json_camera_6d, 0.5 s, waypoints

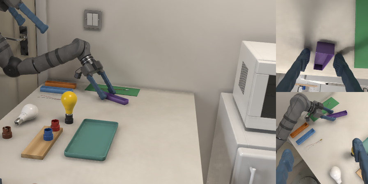R -385 -244 1259, 37 52 77, 77 30 -57, 124. L -139 9 1588, 53 84 -10, 57 -26 78, 51. Camera 597, 7 -93 -35
{"right": {"position": [-0.385, -0.244, 1.259], "rotation": [0.526, -0.801, 0.287, 0.767, 0.300, -0.567], "gripper": 0.124}, "left": {"position": [-0.139, 0.009, 1.588], "rotation": [-0.634, 0.467, 0.616, 0.567, -0.260, 0.781], "gripper": 0.051}}

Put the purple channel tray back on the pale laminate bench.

{"right": {"position": [-0.385, -0.244, 1.259], "rotation": [0.526, -0.801, 0.287, 0.767, 0.300, -0.567], "gripper": 0.124}, "left": {"position": [-0.137, -0.019, 1.581], "rotation": [-0.663, 0.415, 0.623, 0.571, -0.258, 0.780], "gripper": 0.052}}
